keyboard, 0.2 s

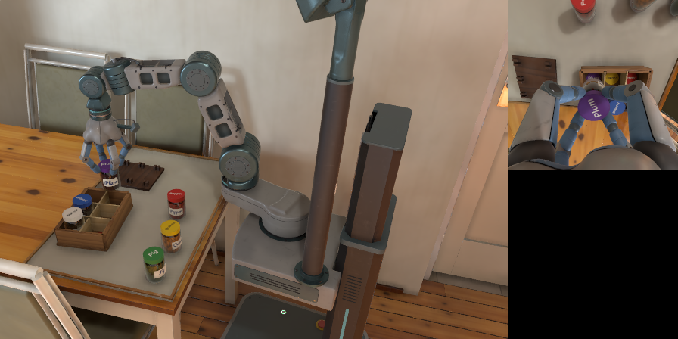R -403 761 1166, 0 100 0, -80 0 -60, 47, tips 0 -32 157, 33 0 157, 0 34 157, -33 0 157. Base. Camera 951, 2 55 84, 100 -4 0

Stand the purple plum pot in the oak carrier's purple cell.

> a1 f21 s1 x14
